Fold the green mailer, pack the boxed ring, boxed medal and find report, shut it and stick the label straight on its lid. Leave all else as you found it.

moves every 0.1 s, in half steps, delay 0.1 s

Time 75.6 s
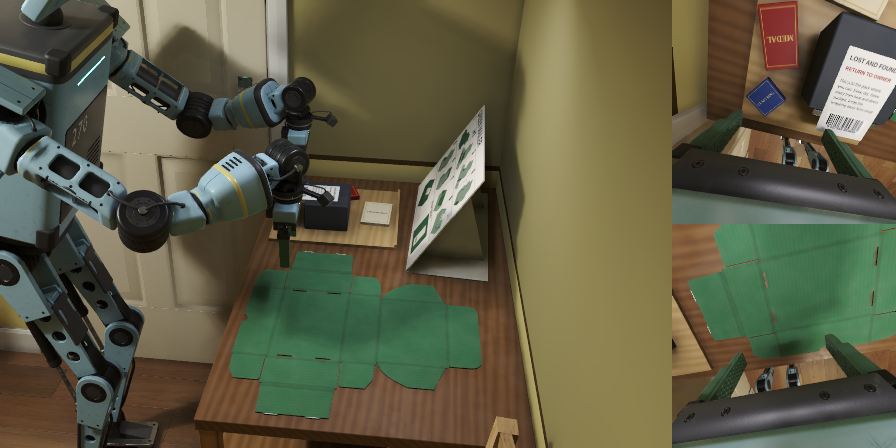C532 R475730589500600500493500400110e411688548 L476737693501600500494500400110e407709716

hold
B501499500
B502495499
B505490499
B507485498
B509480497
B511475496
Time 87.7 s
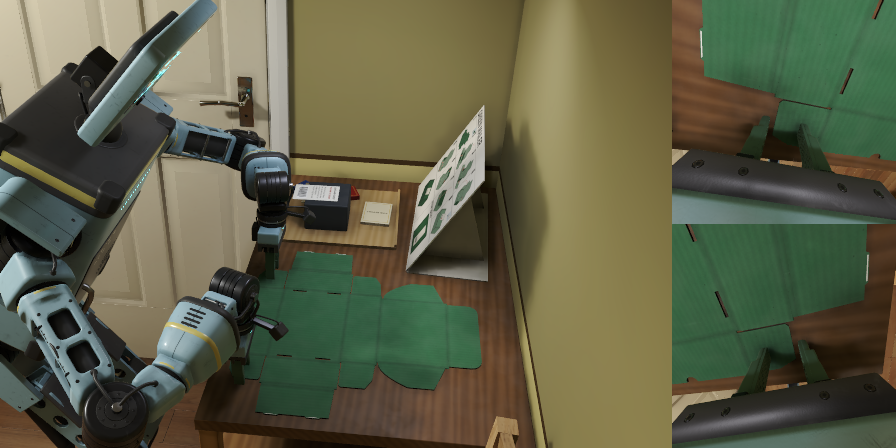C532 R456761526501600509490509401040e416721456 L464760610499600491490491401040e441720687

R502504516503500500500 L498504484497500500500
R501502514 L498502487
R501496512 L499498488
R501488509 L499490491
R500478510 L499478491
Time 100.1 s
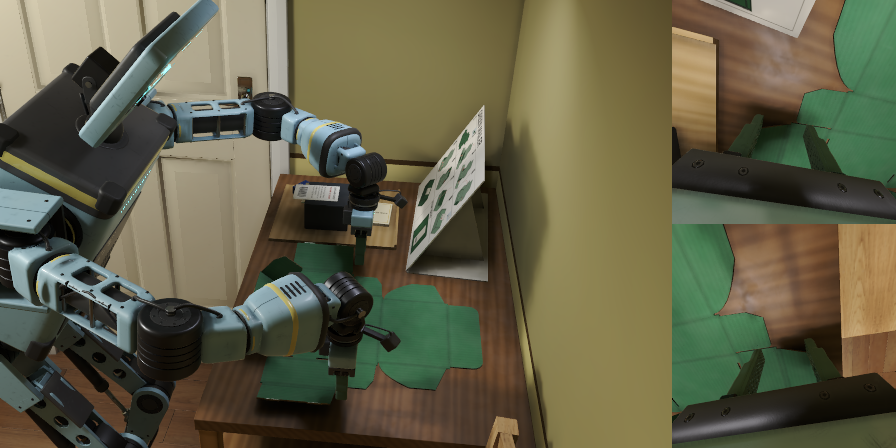C532 R506752512500599511490511401050e438689467 L516752614498599489490489401050e460689673

R532514548 L521514448
R519508530 L513510466
hold
R500500500
hold
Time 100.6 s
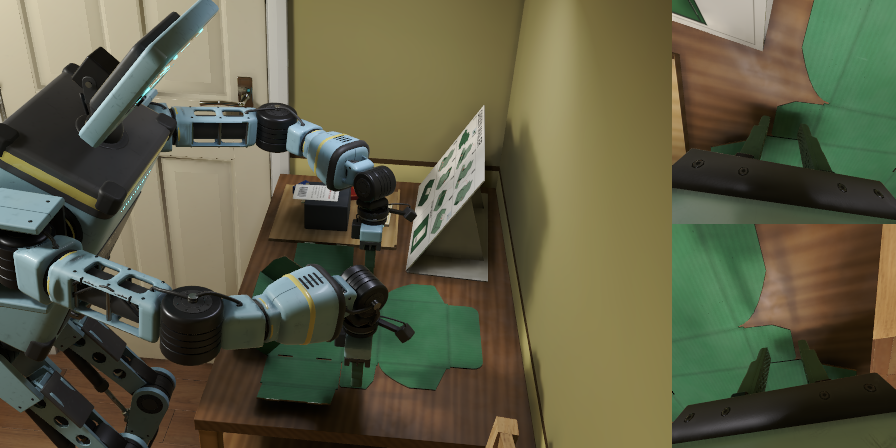C532 R512754520500599511490511401040e444691478 L520754605499599490490489401040e464691662

R500504500 L500502500
R501518502 L502518499
R502532503499502498500 L500532497500498500500
R502532503 L500532497
R501520504 L500522497
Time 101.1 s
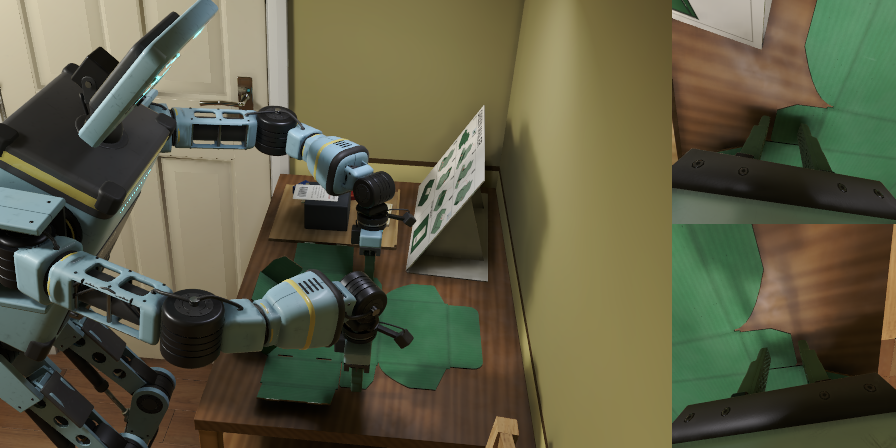C532 R512759520501599510490510401040e444693478 L520759605499599489490489401040e464693661

R500510507 L500510493
R501504512 L499504488
R501504514 L498504487
R501504514 L498502487
R500498510 L500498490
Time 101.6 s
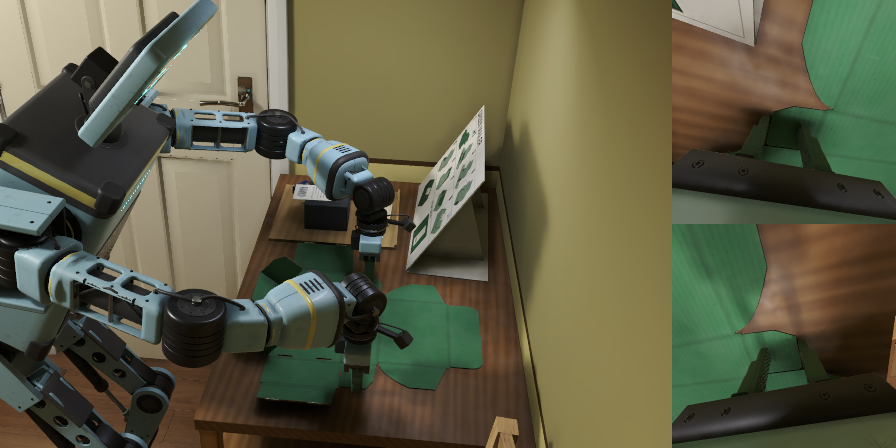C532 R512760522501600510489510401041e445694480 L520760603499600490491490401040e464695659

R500490507 L500490493e503488498
R501480509 L499478491
R501472512 L498470487
R500466517e506478505 L497468482
R501468519 L497468482
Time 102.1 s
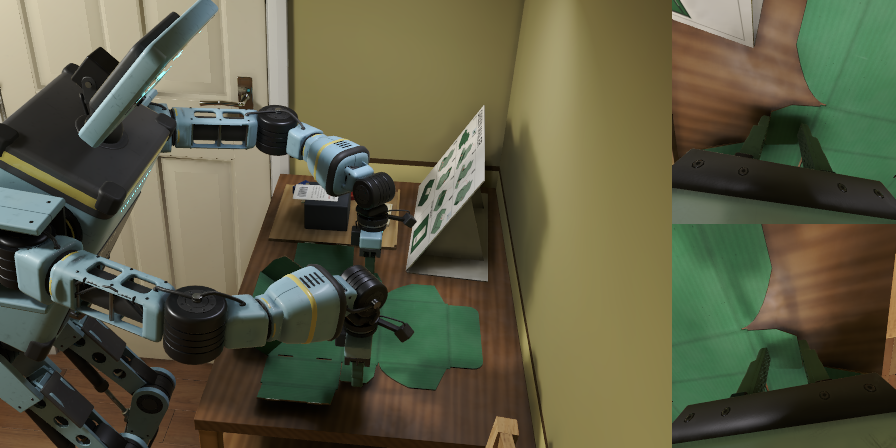C532 R513756523501600509489509401041e445693480 L520756602499600491491491401041e464692659

R500482503509498499500 L499482498491502501500
R497504482514498499500 L501504519487502502500
R498524477514500499500 L504524522484500502500
R499534488513500498500 L501534512486498501500
R500530497509500499500 L500530503491500501500
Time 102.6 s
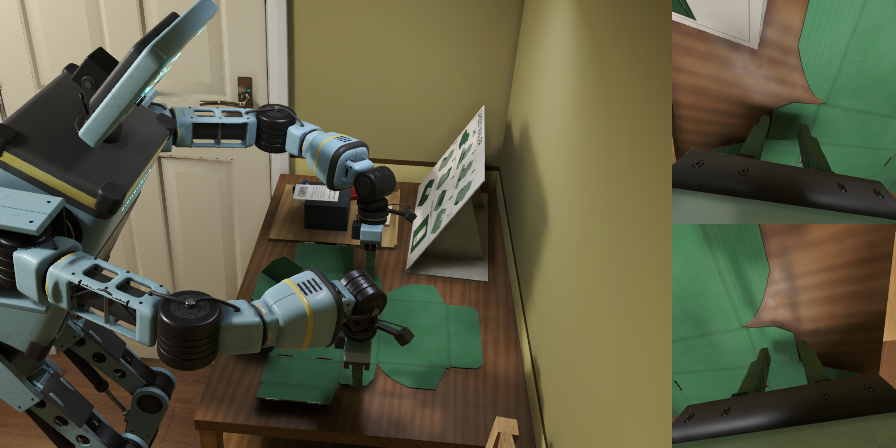C532 R512756521502598518490518402040e444692476 L520756604498598482490482402040e463693663

R501518504 L499518496
R503506510 L499508488500500500500
R502500513 L499500486
R501490512506500501500 L499488488496500501500
R501476509512500499500 L500476493488500501500
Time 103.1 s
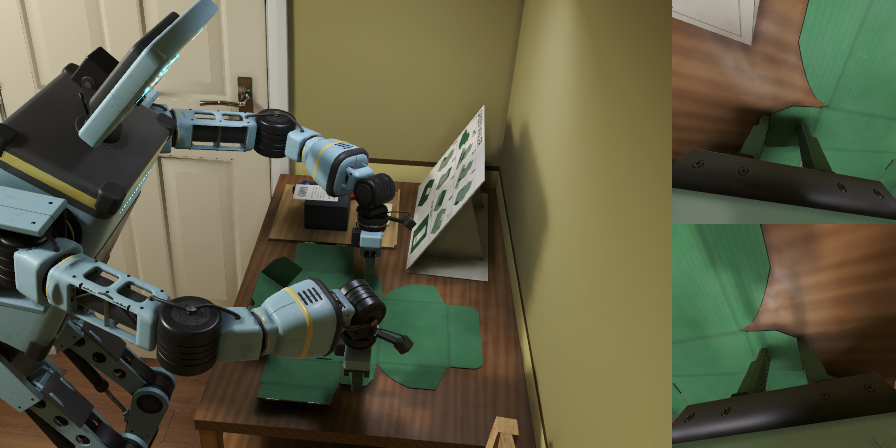C532 R513759522502598520490520403041e443695477 L520759603498598479490479403041e463696663

R501464514518500497500 L498464484481500501500
R500458524523500498500 L497458475477500502500
R504454546532500497500e496498491 L495454455468500503500e497498510
R505454568539498496500 L495454435461500504500e498502504
R506468574528498497500 L494468426472500503500e504508485
